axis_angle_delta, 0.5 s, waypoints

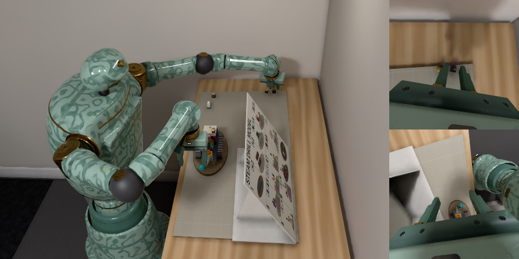R 454 -98 209, 0 0 -100, -98 -18 0, 70. L 617 625 45, 4 50 -87, 100 -9 -1, 26. Base. Camera 835 -980 1152, -29 71 -64, 95 30 -10

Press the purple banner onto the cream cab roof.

right position: 0.0 0.0 0.0
left position: 0.0 0.0 -1.9; rotation: -0.81 -0.23 -0.55 0.5
base: 0.0 0.0 0.0
